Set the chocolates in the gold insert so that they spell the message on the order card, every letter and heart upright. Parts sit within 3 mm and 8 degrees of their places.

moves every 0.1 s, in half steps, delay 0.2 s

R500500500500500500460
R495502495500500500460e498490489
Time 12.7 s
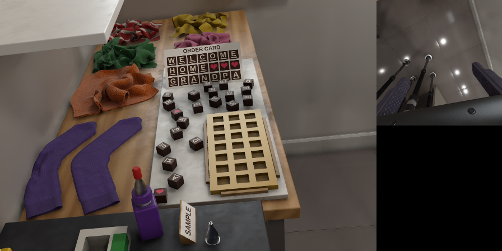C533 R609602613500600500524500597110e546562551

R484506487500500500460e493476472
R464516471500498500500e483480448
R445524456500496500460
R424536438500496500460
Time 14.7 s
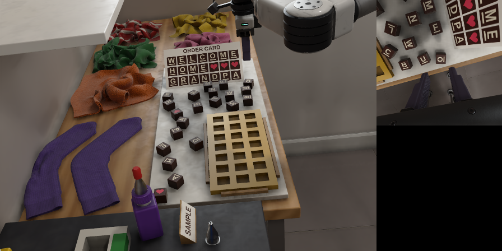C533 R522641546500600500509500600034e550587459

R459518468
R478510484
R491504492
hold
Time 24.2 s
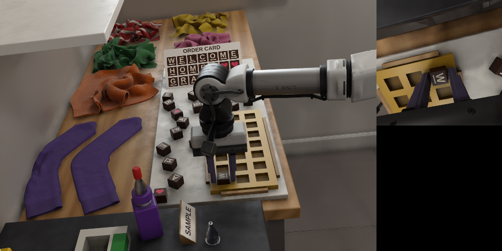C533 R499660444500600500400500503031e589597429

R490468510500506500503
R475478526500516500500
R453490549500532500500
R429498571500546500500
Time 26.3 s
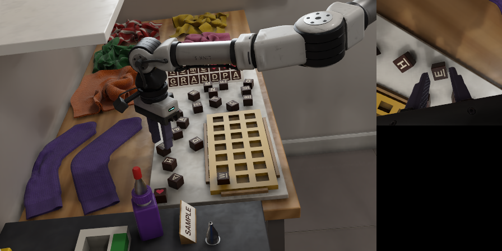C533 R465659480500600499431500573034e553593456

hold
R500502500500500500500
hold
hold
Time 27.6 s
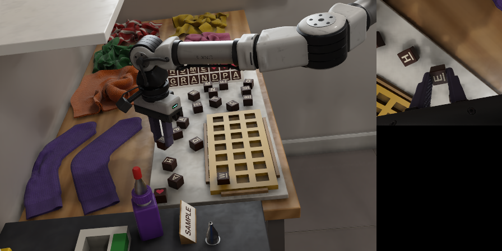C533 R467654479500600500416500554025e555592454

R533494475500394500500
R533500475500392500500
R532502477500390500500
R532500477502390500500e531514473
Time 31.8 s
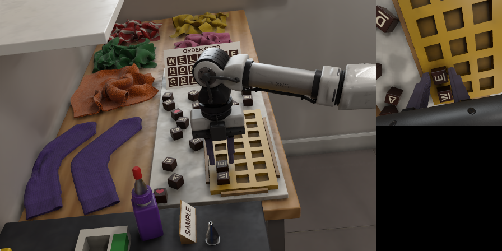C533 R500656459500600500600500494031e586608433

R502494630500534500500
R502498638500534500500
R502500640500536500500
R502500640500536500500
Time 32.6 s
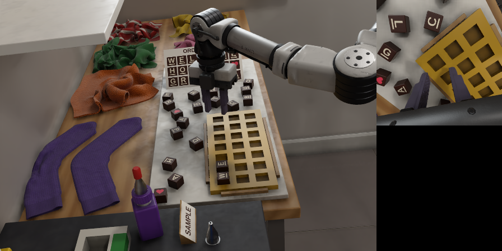C533 R501654511500600500586500449034e565608448

R501512586500522500500
R501516555500514500500
R500512524
hold
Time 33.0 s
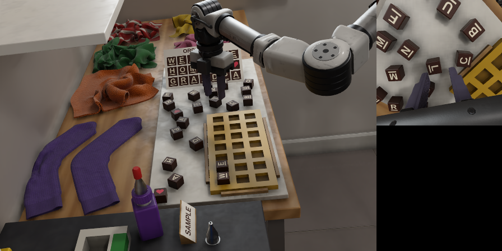C533 R501657530500600500576500435034e556608457

hold
hold
R498512498
R496522497
R498526498
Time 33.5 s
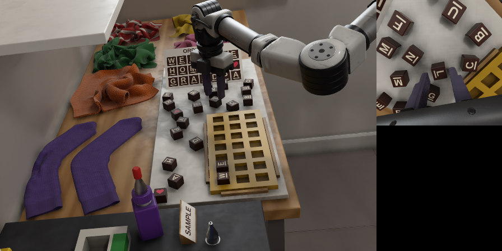C533 R501657530500600500576500435034e556609458

R500518498500500500488
R500510500
hold
hold
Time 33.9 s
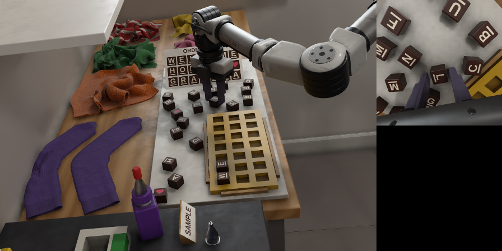C533 R501661530500600500577500436031e557611458

hold
R500494498
R501484496500504500500
R499468482500520500500
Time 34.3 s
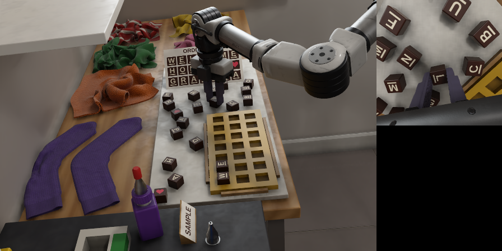C533 R501661530500600500576500435025e557611458

R498460465500538500500
R499460439500564500500
R500470419500586500500e535474451
R500484405500602500500
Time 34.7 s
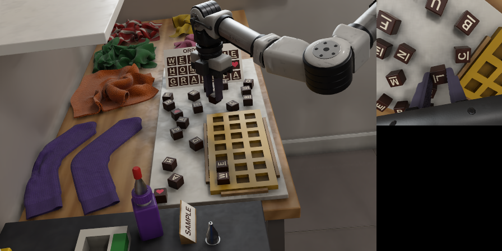C533 R501653521500600500552501414025e559605453

R501494403500608500500
R499498400498610500500
R500500398498610500500
R500500398500610500500e548482460
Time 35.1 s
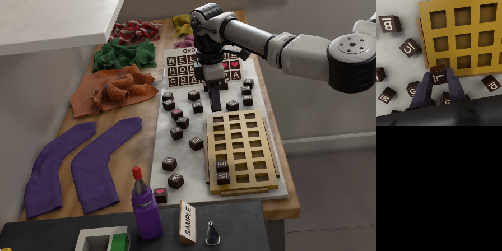C533 R500652504499600500490500401025e568600442

R500500398500610500500e547484464
R499500400500610500500e544486469
R501504401498610500500
R500514407498604500500
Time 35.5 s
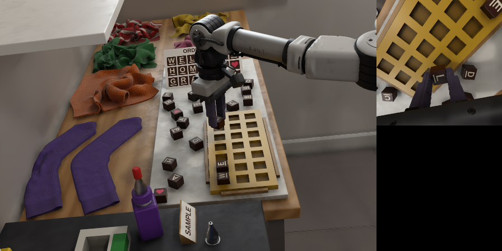C533 R500652484500600501424500435025e577596435

R500522417498592500500
R500524439500568500500
R501520460500544500500
R499512482500522500500
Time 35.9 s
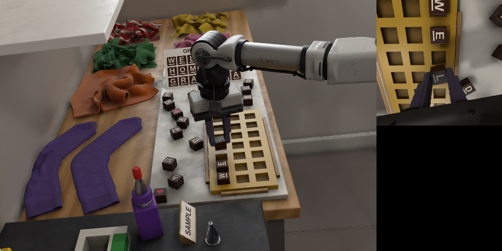C533 R500655467500600500400500491025e584594431

hold
R500500500500502500500
hold
hold
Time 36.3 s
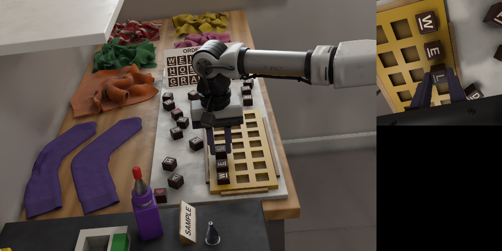C533 R500657465500600501400500501025e584595431

R500506502
R500512502
R500516502
R500514500
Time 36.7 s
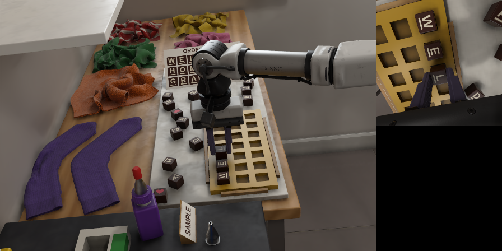C533 R500659465500600501400500502025e584595431

R500510500500502500500
R500506500500502500506
hold
hold
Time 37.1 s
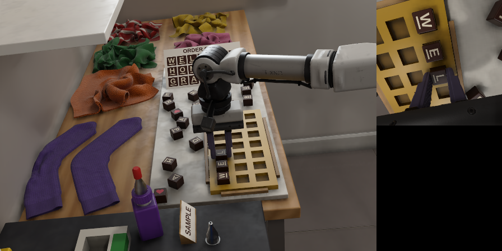C533 R500660465500600501400500503025e584596431

hold
hold
R502492502
R501484504500502500500
R504474521500510500500e498494500
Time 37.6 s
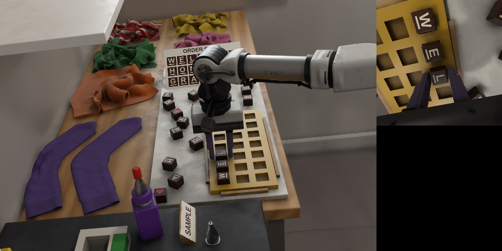C533 R500660465500600501400500503031e584596431

R509468544500522500500
R515472578500536500500
R521482601500550500500
R526494620500558500500
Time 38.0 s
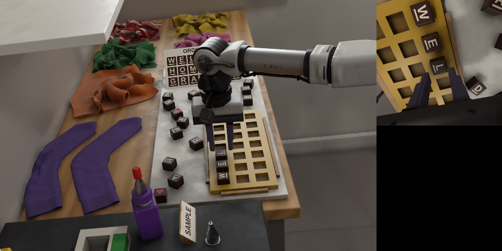C533 R502654473500600500401500516031e583594431

R529498627500562500500e457500525
R528500629500562500500e450504532
R527502626500562500500e447504535
R526504618500558500500e446504539
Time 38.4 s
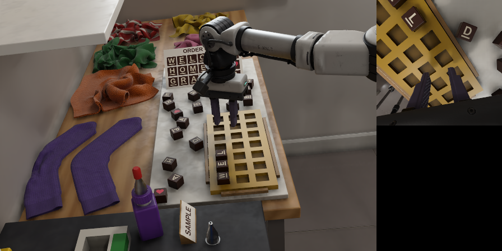C533 R507654495500600500414500551031e575593436

R524508606500550498500
R517512578500538498500
R509516550502524500500
R504510523502512500500
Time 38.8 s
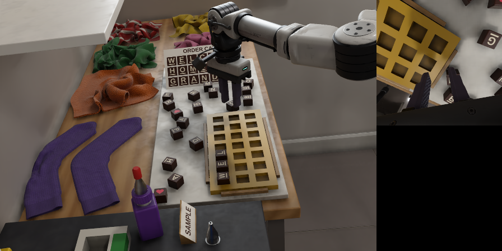C533 R512655517500600500439500579031e564594444

hold
hold
hold
R500514500
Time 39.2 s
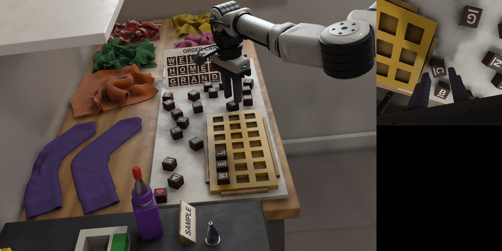C533 R513656522500600500445500584031e563595445

R500524500
R502528500
R500520500500500500492
hold
hold
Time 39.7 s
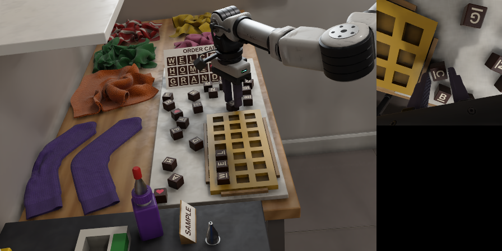C533 R513661522500600500445500584031e563597446

hold
hold
hold
hold
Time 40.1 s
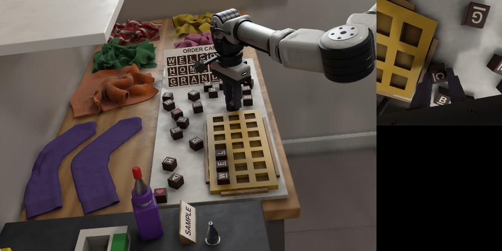C533 R513661522500600500445500584025e563597446

R500494500
R500484500
R498470498500498500500
R498460489500494500500
R491460468500480500500
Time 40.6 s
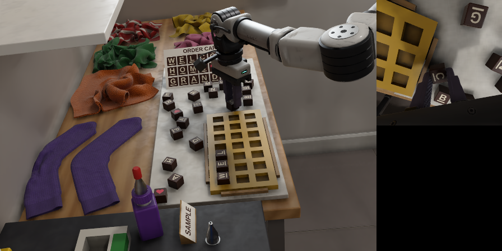C533 R513657521500600500445500583025e563595446

R486468443500466500500e529490473
R477482413500448500500e543500465
R470494391500434500500e552504460
R466500380500426500500e551500462
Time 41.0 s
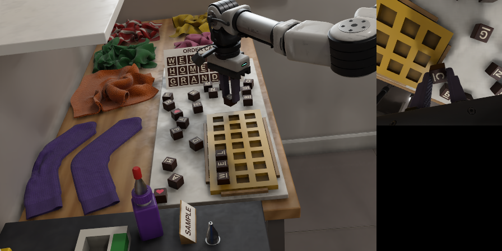C533 R509652508500600500424500565025e568593441

R468504379500426500500e546504469
R469514385498430500500
R473524398498438500500
R481526426500454500500
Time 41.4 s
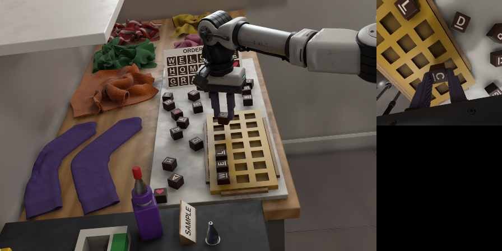C533 R503653487500600501403500526025e577594434

R488520453500470500500
R494510477
hold
hold
